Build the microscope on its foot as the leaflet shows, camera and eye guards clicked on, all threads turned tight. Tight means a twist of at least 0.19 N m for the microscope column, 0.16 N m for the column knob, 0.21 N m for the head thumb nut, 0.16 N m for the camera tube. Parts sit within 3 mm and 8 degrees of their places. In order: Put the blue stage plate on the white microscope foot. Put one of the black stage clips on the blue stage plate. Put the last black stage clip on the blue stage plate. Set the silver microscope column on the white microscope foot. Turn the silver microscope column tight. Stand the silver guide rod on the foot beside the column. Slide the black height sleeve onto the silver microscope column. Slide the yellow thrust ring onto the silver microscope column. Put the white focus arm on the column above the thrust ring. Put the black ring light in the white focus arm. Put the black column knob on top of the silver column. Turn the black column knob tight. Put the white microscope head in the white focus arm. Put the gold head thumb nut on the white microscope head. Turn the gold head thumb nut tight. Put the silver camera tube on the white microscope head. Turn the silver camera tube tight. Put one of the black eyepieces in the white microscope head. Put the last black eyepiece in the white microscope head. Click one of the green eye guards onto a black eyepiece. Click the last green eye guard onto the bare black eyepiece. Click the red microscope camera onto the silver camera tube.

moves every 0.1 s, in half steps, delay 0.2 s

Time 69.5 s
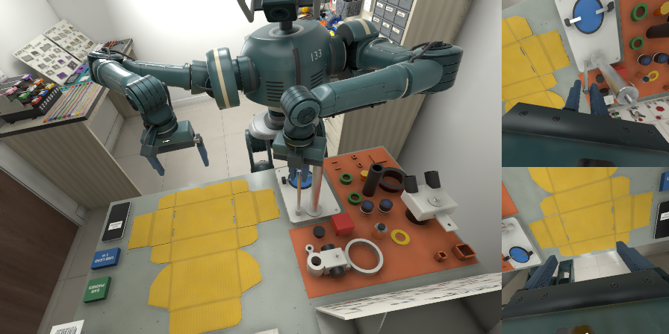C547 R440607355499600500401499486110e391558412 L514619348501600503593500463017e585566369

hold
L499500502
L496500502
L493500502
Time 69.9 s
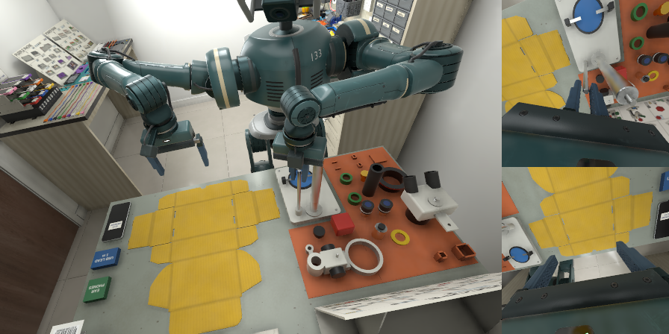C547 R440607355499600500401499486110e391558412 L514619348501600503593500463017e585566369

L493500502
hold
hold
hold
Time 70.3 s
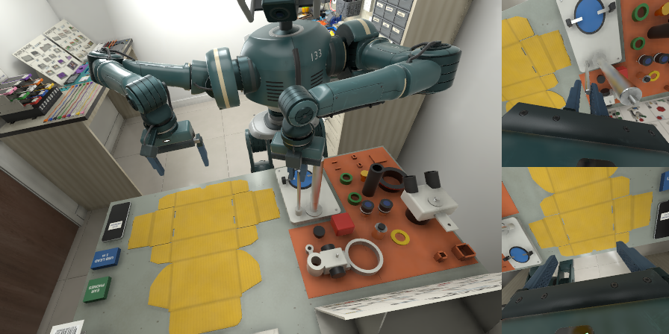C547 R440607355499600500401499486110e391558412 L513619348501600503593500463017e584566369

L503482500
L504464498
L500448497499496502500
L491436495499488504500
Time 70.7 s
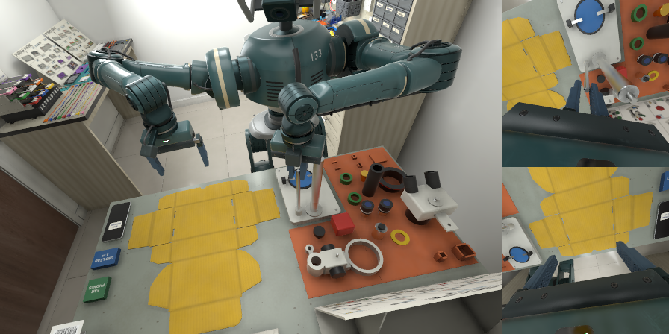C547 R440607355499600500401499486110e391558412 L513614348501600502593500463017e585564369

L472428490498466512500
L463426488497442516500
L498446499501432521500
L547468515506430525513e592488520
